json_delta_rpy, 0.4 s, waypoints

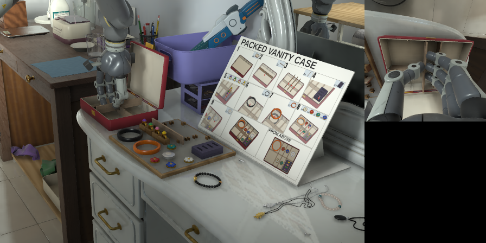R 544 397 54, -1 14 -99, -15 98 14, 0, tips 0 -12 175, 30 10 177, 0 9 178, -30 9 178. Camera 101 -1038 613, 39 83 -39, 91 -42 2

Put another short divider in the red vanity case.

{"arm": {"position": {"x": 0.3, "y": 0.4, "z": -15.8}, "rotation": {"roll": -0.3, "pitch": 0.4, "yaw": 0.0}, "thumb": {"thumb_x": 0.0, "thumb_y": 17.1, "thumb_z": -8.1}, "index": {"index_x": 0.0, "index_y": -8.4, "index_z": -3.2}, "middle": {"middle_x": 0.0, "middle_y": -8.3, "middle_z": -3.2}, "ring": {"ring_x": 0.0, "ring_y": -9.1, "ring_z": -4.1}}}
